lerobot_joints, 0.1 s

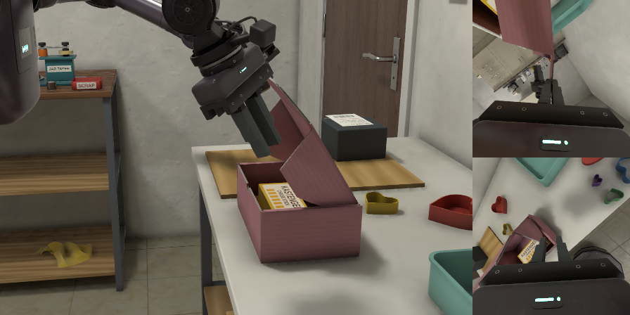R joints 122 50 -112 129 -74 -10 32, 471 -177 202, 47 -1 -88, -62 -72 -32, 20. L joints 91 65 -111 107 3 39 35, 512 72 250, 15 -98 -15, 76 1 65, 2. Torso joints 741. Base. Camera 322 -965 429, 13 95 -30, 99 -14 -1
{"right_j1.pos": 121.6, "right_j2.pos": 49.9, "right_j3.pos": -112.4, "right_j4.pos": 129.3, "right_j5.pos": -73.6, "right_j6.pos": -10.5, "right_j7.pos": 31.5, "right_grip.pos": 18, "left_j1.pos": 91.5, "left_j2.pos": 65.4, "left_j3.pos": -110.9, "left_j4.pos": 107.0, "left_j5.pos": 3.3, "left_j6.pos": 38.9, "left_j7.pos": 34.8, "left_grip.pos": 2, "t1.pos": 741.3, "forward.pos": 0.0, "left.pos": 0.0, "turn_left.pos": 0.0}

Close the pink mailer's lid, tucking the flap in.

{"right_j1.pos": 126.2, "right_j2.pos": 46.4, "right_j3.pos": -116.4, "right_j4.pos": 120.3, "right_j5.pos": -73.0, "right_j6.pos": 4.1, "right_j7.pos": 41.4, "right_grip.pos": 18, "left_j1.pos": 89.6, "left_j2.pos": 67.3, "left_j3.pos": -114.3, "left_j4.pos": 110.0, "left_j5.pos": 8.8, "left_j6.pos": 36.3, "left_j7.pos": 17.8, "left_grip.pos": 0, "t1.pos": 742.0, "forward.pos": -0.1, "left.pos": 0.0, "turn_left.pos": 0.0}
